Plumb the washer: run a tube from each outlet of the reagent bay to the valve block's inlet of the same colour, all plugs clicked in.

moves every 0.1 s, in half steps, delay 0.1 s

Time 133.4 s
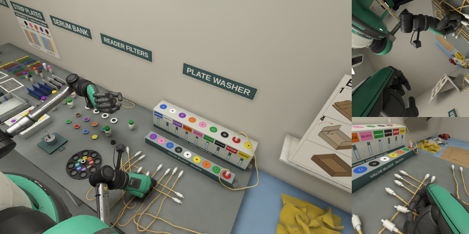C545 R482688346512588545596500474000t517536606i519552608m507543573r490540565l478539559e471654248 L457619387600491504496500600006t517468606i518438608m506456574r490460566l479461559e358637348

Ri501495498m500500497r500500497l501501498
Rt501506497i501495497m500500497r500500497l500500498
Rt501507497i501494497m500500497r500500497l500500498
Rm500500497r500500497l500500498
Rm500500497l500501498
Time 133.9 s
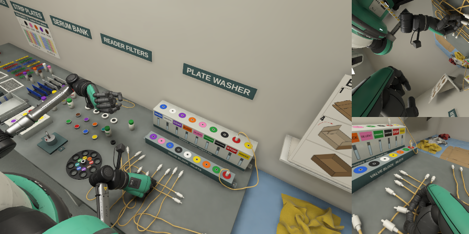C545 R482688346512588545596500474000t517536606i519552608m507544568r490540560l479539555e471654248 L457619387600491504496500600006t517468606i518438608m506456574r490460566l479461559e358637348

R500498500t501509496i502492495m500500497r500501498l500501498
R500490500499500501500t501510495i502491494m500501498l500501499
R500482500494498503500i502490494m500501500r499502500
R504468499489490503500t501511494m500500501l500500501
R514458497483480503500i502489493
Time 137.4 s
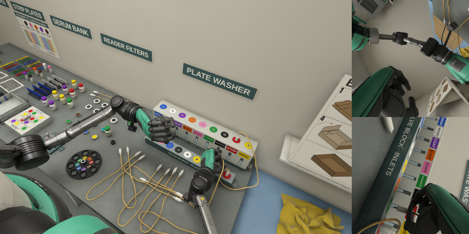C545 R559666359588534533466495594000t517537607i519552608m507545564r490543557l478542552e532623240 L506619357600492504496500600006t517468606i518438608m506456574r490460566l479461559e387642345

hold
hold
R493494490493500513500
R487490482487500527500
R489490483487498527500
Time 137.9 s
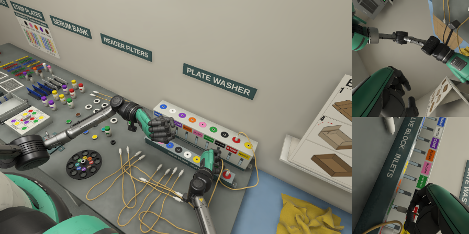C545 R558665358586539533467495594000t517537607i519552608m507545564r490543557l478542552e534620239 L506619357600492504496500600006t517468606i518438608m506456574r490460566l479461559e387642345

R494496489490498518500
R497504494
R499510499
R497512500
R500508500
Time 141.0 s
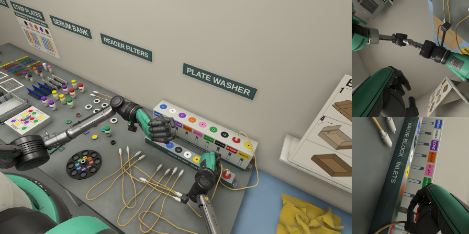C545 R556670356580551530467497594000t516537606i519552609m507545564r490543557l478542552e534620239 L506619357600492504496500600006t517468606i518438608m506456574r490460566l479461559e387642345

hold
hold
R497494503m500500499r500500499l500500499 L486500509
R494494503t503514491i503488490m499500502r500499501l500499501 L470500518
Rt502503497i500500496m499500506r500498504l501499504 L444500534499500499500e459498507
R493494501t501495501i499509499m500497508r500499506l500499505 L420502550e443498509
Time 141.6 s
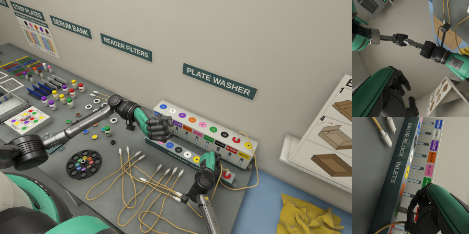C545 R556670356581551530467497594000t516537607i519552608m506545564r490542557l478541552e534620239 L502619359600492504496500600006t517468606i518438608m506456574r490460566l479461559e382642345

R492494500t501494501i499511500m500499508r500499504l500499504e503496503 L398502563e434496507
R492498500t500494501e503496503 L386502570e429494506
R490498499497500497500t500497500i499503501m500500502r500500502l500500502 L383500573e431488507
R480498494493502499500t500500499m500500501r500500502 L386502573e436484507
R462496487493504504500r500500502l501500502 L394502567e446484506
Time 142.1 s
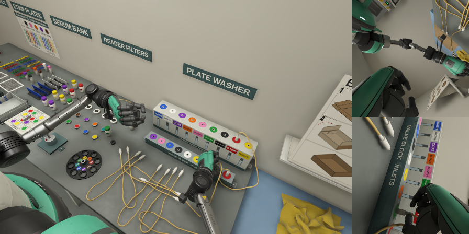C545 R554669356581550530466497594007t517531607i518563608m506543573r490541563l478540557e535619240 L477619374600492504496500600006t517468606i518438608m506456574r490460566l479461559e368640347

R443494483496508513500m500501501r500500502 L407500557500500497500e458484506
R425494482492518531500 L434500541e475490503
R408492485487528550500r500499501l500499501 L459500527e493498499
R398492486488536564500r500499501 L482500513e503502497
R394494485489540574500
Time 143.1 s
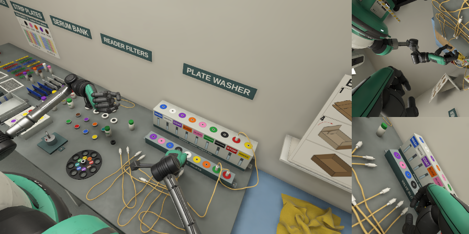C545 R507670348513599499517499598006t517532606i518563608m506544574r490540566l478539560e528629245 L456619387599491504496500600006t517468606i518438608m506456574r490460566l479461559e358638347

R433542490514524557500
R443548492516520549500
R449548492517516542500
R463538494513512532500
R476526496510508521500e487506482
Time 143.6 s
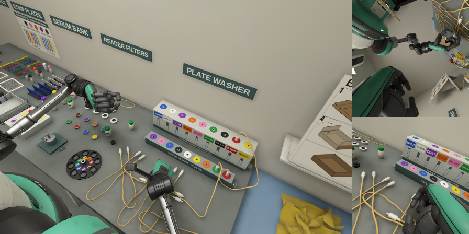C545 R488680346466593515539500592006t517532606i518563608m506544574r490540566l478539560e519635234 L456619387599491504496500600006t517468606i518438608m506456574r490460566l479461559e358638347

R487514499504504510500e497502492
Re500500497
hold
hold
R483502517
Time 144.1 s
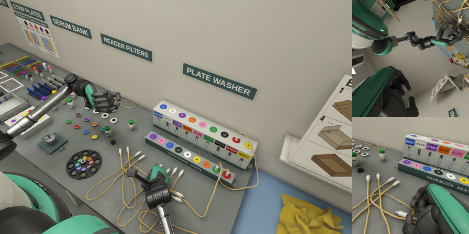C545 R484684345458588520542500591006t517532606i518563608m506544574r490540566l478539560e517636232 L456619387599491504496500600006t517468606i518438608m506456574r490460566l479461559e358638347

R465506535
R458510540
R465514530
R480514514
R490514499501502501500
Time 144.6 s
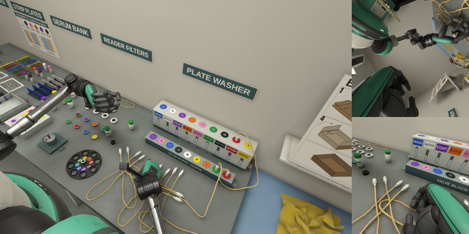C545 R476686353458588519542500591006t517532606i518563608m506544574r490540566l478539560e512642239 L456619387599491504496500600006t517468606i518438608m506456574r490460566l479461559e358638347

R494512489
R496506484
R497502483
R501502482
R513500484
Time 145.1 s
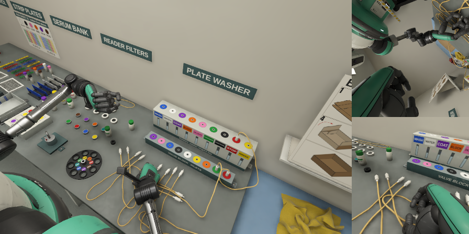C545 R474688350457588520543500590006t517532606i518563608m506544574r490540566l478539560e510643236 L456619387599491504496500600006t517468606i518438608m506456574r490460566l479461559e358638347

R523500486
R530500484
R531500486
R527500487
R523500489
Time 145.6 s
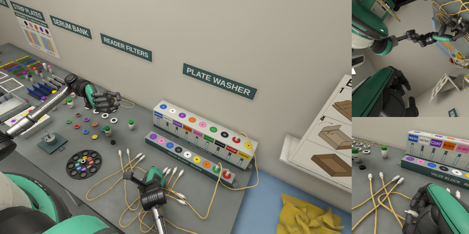C545 R481688346457588520543500590006t518532606i518563608m506544574r490540566l478539560e514639232 L456619387599491504496500600006t517468606i518438608m506456574r490460566l479461559e358638347

R514500494
hold
R501500499
hold
hold
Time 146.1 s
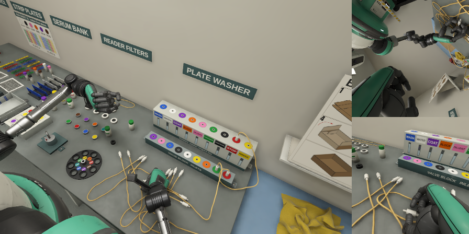C545 R483688345457588520543500590006t518532606i518563608m506544574r490540566l478539560e516637231 L456619387599491504496500600006t517468606i518438608m506456574r490460566l479461559e358638347

hold
hold
Rt500504500i501494499
hold
Rt500504500i501495500
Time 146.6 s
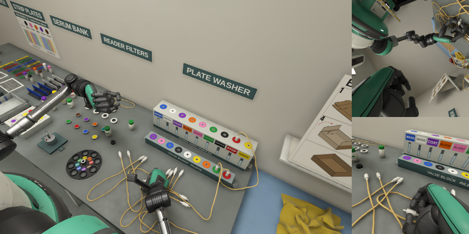C545 R483688345457588520543500590002t518534606i518560608m506544574r490540566l478539560e516637230 L456619387599491504496500600006t517468606i518438608m506456574r490460566l479461559e358638347

Ri501495500
Rt500500499i500498499m500500499
Rt500503498i500495497m500500497r500500498l501501498
Rt501506497i501493496r500500497
Rm500500497l501501497
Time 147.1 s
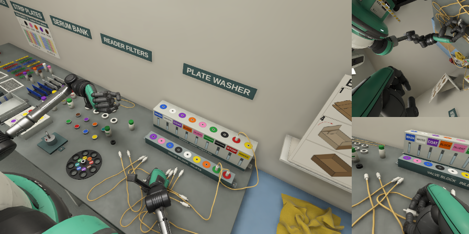C545 R483688345457588520543500590001t518534606i518557608m507544573r490540565l479539559e516637231 L456619387599491504496500600006t517468606i518438608m506456574r490460566l479461559e358638347

Rt500505498i501495498m500500497r500500497
Rt500503498i501497498m500500497r500500497l500500498
Rm500500497r500500497l500500498
Rm500500497r500501498l500500498
Rl500501498
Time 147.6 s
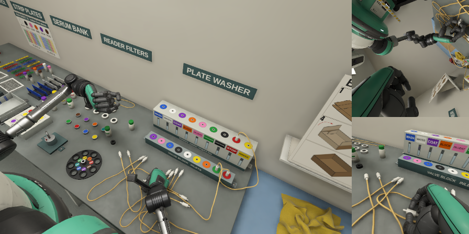C545 R483688344457588520543500590001t518534606i519556608m507544568r490540560l479540555e516637230 L456619387599491504496500600006t517468606i518438608m506456574r490460566l479461559e358638347

hold
hold
R497494503
R494490506
R489490511
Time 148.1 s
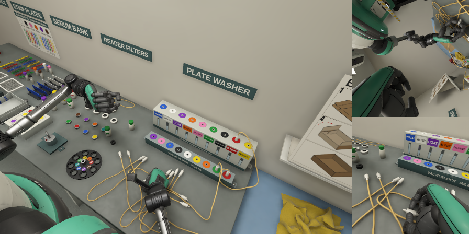C545 R483688345457588520543500590001t518534606i519556608m507544566r490541560l478541554e516637231 L456619387599491504496500600006t517468606i518438608m506456574r490460566l479461559e358638347

R483496517
R483502517
R487508513
hold
hold
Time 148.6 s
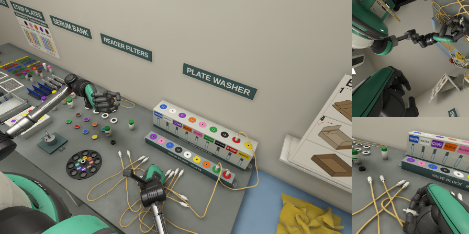C545 R480688348457588520543500590001t518534606i519556608m507544566r490541560l478541554e513640234 L456619387599491504496500600006t517468606i518438608m506456574r490460566l479461559e358638347

hold
R500500500
Rm500500501
Rt500502499i500499499m500500502r500500501l500500501
Rt500499500i499503500m500500505r500500503
Rt500498500i499505500m500500506r500500504l501497504
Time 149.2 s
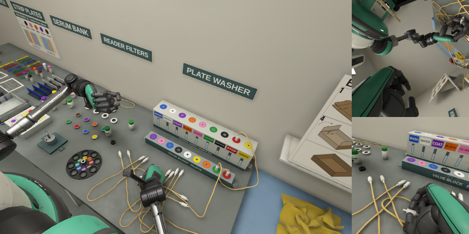C545 R479688348457588520543500590001t518534606i519557608m507544568r490541560l478541554e513641234 L456619387599491504496500600006t517468606i518438608m506456574r490460566l479461559e358638347

Rt500497500i499505500m500500502l501498504
Rm500500502r500500502
R500498500m500500502r500500502l500500502
R500496500
R500492500r500499501
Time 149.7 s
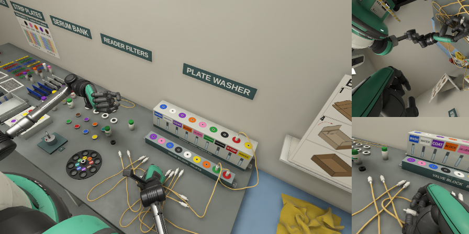C545 R479688348457588520543500590006t518531606i518562608m507544573r490541565l479539559e513641234 L456619387599491504496500600006t517468606i518438608m506456574r490460566l479461559e358638347

R506488497r500499501
R511484494
R517486491
R521492490
R516496493
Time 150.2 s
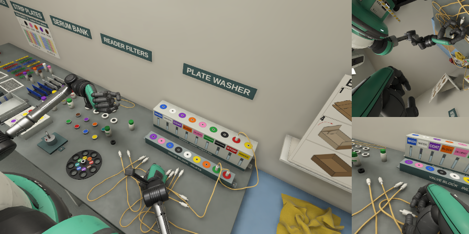C545 R483685347457588520543500590006t518531606i518562608m507544574r490540566l479539559e516638233 L456619387599491504496500600006t517468606i518438608m506456574r490460566l479461559e358638347

hold
hold
hold
R501506499
R504512499499498499500
R504516499
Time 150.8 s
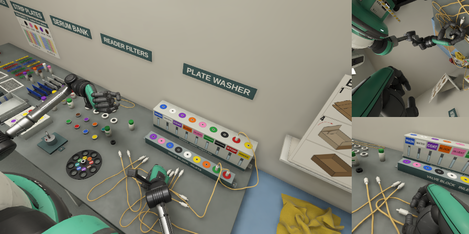C545 R484686346457588520543500590006t518531606i518562608m507544574r490540566l479539559e516638232 L456619387599491504496500600006t517468606i518438608m506456574r490460566l479461559e358638347

R500516500
R500514500
R500510500
hold
hold
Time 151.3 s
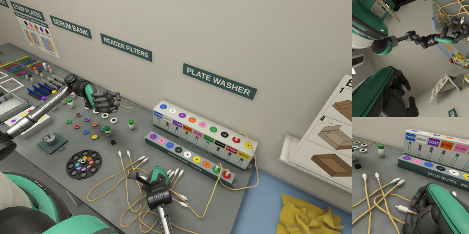C545 R484689346458588519542500591006t518531606i518562608m507544574r490540566l479539559e516638233 L456619387599491504496500600006t517468606i518438608m506456574r490460566l479461559e358638347

Rl500501501
hold
R500502500t500502500i501497500
Rt500505500i501495500
R500504500
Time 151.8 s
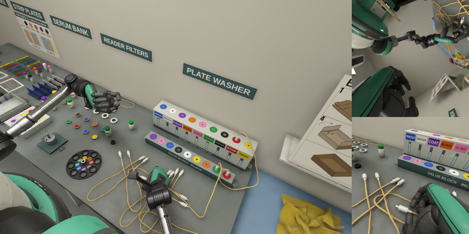C545 R484689346458589519542500591003t518533606i519560608m507544574r490540566l479539560e516638232 L456619387599491504496500600006t517468606i518438608m506456574r490460566l479461559e358638347

Ri500495500
R500502500i500495500
Ri500495500
Rt500498500i500499499
Rt500502499i501496498m500500499r500500499l500500499
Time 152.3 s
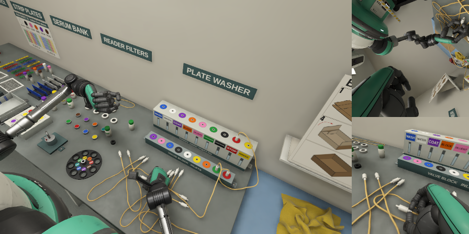C545 R484689347458589519542500591000t518535606i518556609m507544574r490540566l479539560e515638233 L456619387599491504496500600006t517468606i518438608m506456574r490460566l479461559e358638347

Rt500505497i501494496m500500497r500500497l500500497
Rt500507497i501493497
Rm500500497r500500497l501500497
Rm500500497r500500497
Rt500506497i501494496
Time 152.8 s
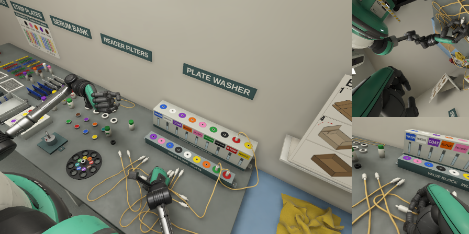C545 R484689347458588519542500591000t518535606i519555609m507544570r490540562l479540556e516638233 L456619387599491504496500600006t517468606i518438608m506456574r490460566l479461559e358638347

R499500499t500503498i500498497m500500501r500500501l500500501
R500500497t500499500i500504499
R503500497t500496501i499506500r500500502l500500503
R506500497i499507501m499500502r500500502
R504502499t499496500m499500502r500500502
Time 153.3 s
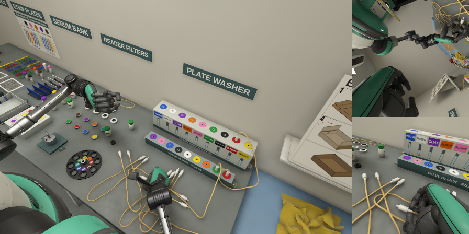C545 R484689346458588519542500591003t518533607i518560608m507544571r491540563l479539558e516638232 L456619387599491504496500600006t517468606i518438608m506456574r490460566l479461559e358638347

R503504500i499504500m500500502l500500502
Rm500500502r499500502
Rr499501502
Rt500501500i500499500
Rt500503499i500496499m500500499r500501499l500500499
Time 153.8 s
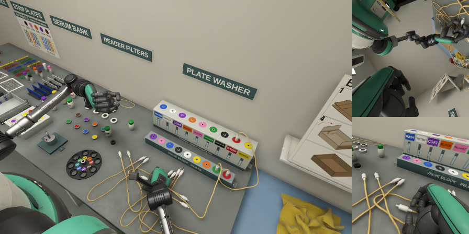C545 R485689346458589520542500591007t517531606i518564607m506544574r490540566l479539560e516638232 L455619387599491504496500600006t517468606i518438608m506456574r490460566l479461559e358638347

Rt501506498i501494498m500500497r500500497l500500497
Ri501494498r500500497
R500504500t500504498m500500497r500500497l501500497
Rt500503499i501497499m500500497r500500497
Rm500500497l501501498
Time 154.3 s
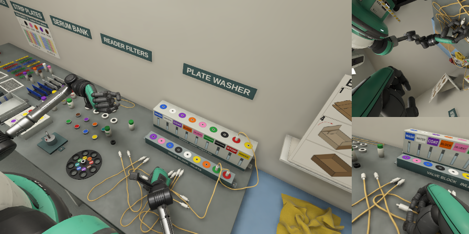C545 R485689346458589519542500591000t518537604i519558606m506544570r490540562l479540556e516638232 L456619387599491504496500600006t517468606i518438608m506456574r490460566l479461559e358638347

Rt500502500i500497500m500500497r500500497l500500498
Rt500502500i500497500m500500497l500500498
Rt500503500i500497500m500500497r500501497l500500498
Rm500500497l500501498
Rt500504499i501496499m500501498r500501498l500501498
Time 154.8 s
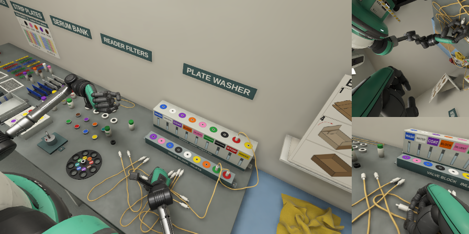C545 R485689346458588519542500591000t518539604i519556606m506544565r490541558l479540553e516638232 L456619387599491504496500600006t517468606i518438608m506456574r490460566l479461559e358638347

Rm500501498r500501499
Rr500501499l500501499
Rt500504498i500496498
R499500499t500506498i500494498r499501499
R499494499500500497500t501511494i502489494m500500501r499501500
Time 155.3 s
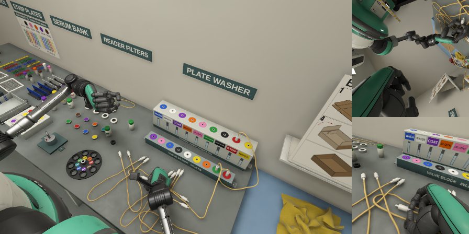C545 R485689346458588520542500591000t518539605i519555606m506545563r490542556l478542551e516638232 L456619387599491504496500600006t517468606i518438608m506456574r490460566l479461559e358638347

R501484499499500496500t502517490i503484490
R508466503496498490500i504484489
R518448507494496483500t503518489i504483489
R538434513490494476500m500500499
R561428518487490470500r500501499
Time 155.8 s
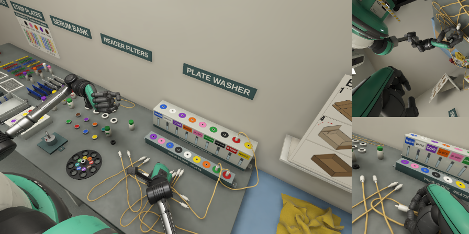C545 R488682347466593516541499591000t518540606i519555608m506545564r489543556l478542551e518637234 L456619387599491504496500600006t517468606i518438608m506456574r490460566l479461559e358638347

R578424524486488463500t503518488i504482488
R585424528486486460500
R588424531486484458500
R588426531487484456500
R577432536487480451500
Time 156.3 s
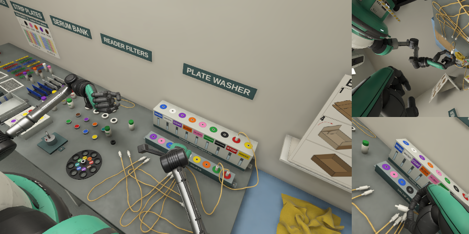C545 R511661353498600501529499596000t518540606i519555608m506545563r490543556l478542551e528629247 L456619387599491504496500600006t517468606i518438608m506456574r490460566l479461559e358638347

R565440545490472442500
R551448554493464431500
R543454559494458424500 L500500500
R537460562500456421500 L508498494
R540464565507456422500 L521498487
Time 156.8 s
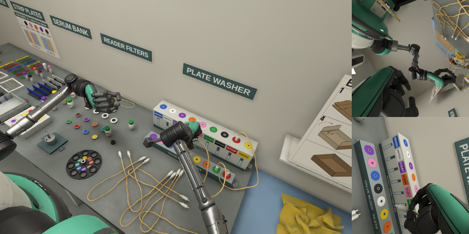C545 R528646366554584501499499600000t518540606i519555608m506545563r490543556l478542551e533621263 L456619387599491504496500600006t517468606i518438608m506456574r490460566l479461559e358638347

R550474566511460429500 L544498473
R562484568513468439500 L566498459
R575498569514478452500 L587498446
R579508570514484460500e497496520 L599498440501500501500e547512498
R571518559511490472500 L595498442e545508500
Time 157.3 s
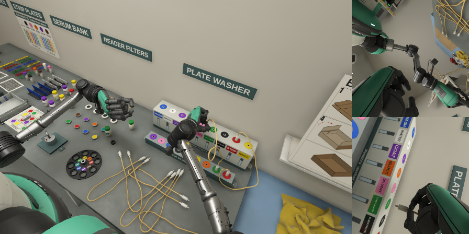C545 R547640387588539528470500595000t518540606i519555609m506545563r490543556l478542551e533617269 L475619376600491504496500600006t517468606i518438608m506456574r490460566l479461559e368641346

R557518548508494480500 L579498449
R538518532506496489500 L556498463
R521514518504498493500 L535498476
R510508507 L516498487
hold
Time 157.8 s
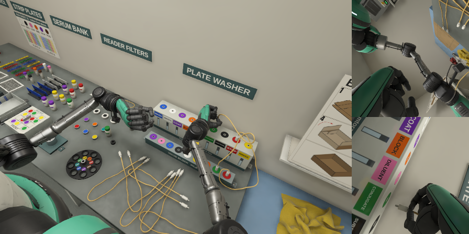C545 R557643395591527531467500595000t518540606i519555609m506545563r490543556l478542551e531618274 L488619368600491504496500600006t517468606i518438608m506456574r490460566l479461559e375642345

L500500500
hold
hold
hold
hold
